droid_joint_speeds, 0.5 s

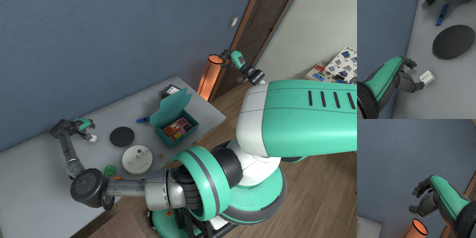R joints 3 66 8 125 -155 27 -134, 544 -301 403, 81 15 -56, 55 10 83, 28, tips 14 16 124, 21 58 125, 4 59 125, -10 40 66, -21 39 60. L joints 53 62 -57 58 107 -54 -66, 549 478 80, 8 9 -99, -73 68 0, 57, tips 19 -27 126, 21 -99 126, 4 -99 126, -10 -40 67, -21 -38 61. Torso joints 355. Base. Camera -63 390 904, 49 -40 -78, -47 -87 15

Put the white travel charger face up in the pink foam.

[0.00, 0.00, 0.00, 0.00, 0.00, 0.00, 0.00, 0.71, 0.000, 0.000, 0.000, 0.000, 0.000, 0.000, 0.000, 0.000, 0.000, 0.000, 0.000, 0.000, 0.000, 0.000, 0.000, -0.08, -0.01, 0.01, -0.01, 0.01, 0.10, 0.03, 0.41, 0.000, 0.000, 0.000, 0.000, 0.000, 0.000, 0.000, 0.000, 0.000, 0.000, 0.000, 0.000, 0.000, 0.000, 0.000, 0.000, 0.000, 0.000, 0.000]
